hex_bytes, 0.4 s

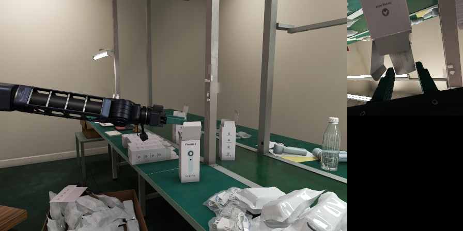R 32 159 894, 98 15 11, -11 0 99, 40. Camera 382, 0 15 99, 100 0 0

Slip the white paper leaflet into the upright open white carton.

8E78057FE7FD7EC802A28
